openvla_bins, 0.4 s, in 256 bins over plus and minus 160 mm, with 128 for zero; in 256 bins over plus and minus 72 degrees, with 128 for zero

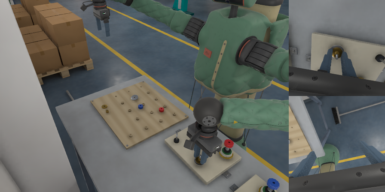R -226 -360 1195, 3 81 59, -51 -49 70, 110. L 195 214 757, 3 81 59, -52 -49 70, 23. Camera 1497, -3 -81 -59

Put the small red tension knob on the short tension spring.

128 128 128 128 128 128 255 128 125 126 128 128 128 48
